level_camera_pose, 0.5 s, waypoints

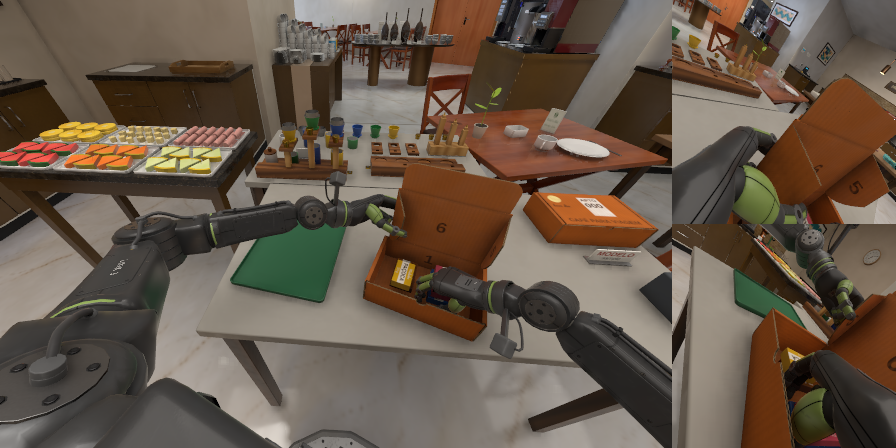R 215 517 300, -19 96 19, -69 -27 67, 22, tips 16 30 124, 24 67 125, 7 67 126, -10 40 66, -21 39 60. L 160 384 428, 86 31 -40, -42 0 -91, 51, tips 17 -12 124, 24 -78 125, 7 -78 126, -10 -40 62, -21 -40 56. Base. Head 25 42. Camera 1339, 0 67 74, 100 0 0
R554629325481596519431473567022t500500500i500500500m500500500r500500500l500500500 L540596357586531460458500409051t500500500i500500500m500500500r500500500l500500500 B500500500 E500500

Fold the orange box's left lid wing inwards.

R554631324481596519431473567037t499484502i501500500 L530601360586531460458500409042t498482498i499511499m499511497r500499495l500499497 E499500
